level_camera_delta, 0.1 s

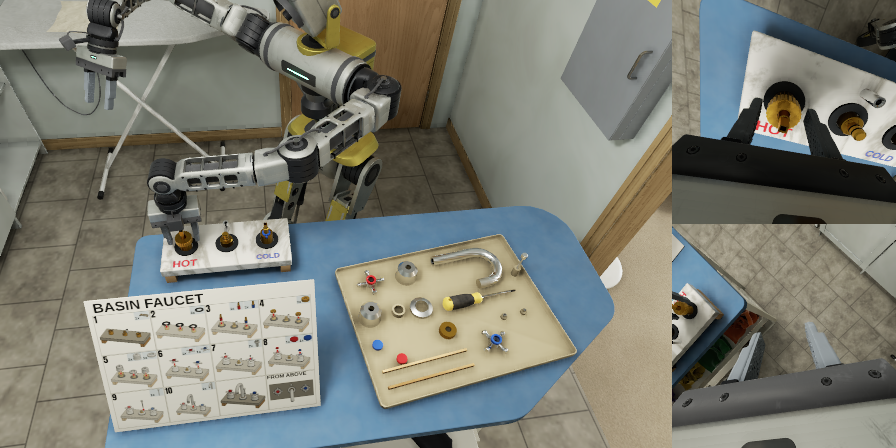R -556 744 1004, -20 88 -43, -90 0 43, 52. L -333 942 736, 0 100 0, 97 0 23, 53. Base. Camera 1040, 4 76 64, 100 -5 0

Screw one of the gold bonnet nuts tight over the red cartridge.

R500500500 L500500500500447500500 B500500500
